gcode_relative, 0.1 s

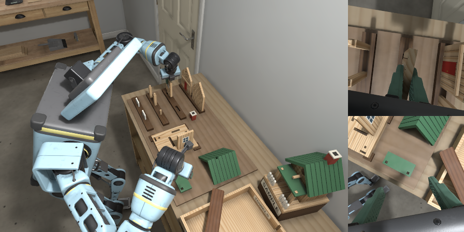R 456 -241 1090, 19 32 -93, 86 -51 0, 80. L 449 444 994, -8 34 -94, 97 25 1, 11. Base. Camera 397 -718 1923, 5 68 -73, 100 -7 0

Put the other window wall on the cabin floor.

T2 G91 G1 X2.2 Y-23.7 Z-0.1 A0.0 B-0.1 C-6.7 S0.0
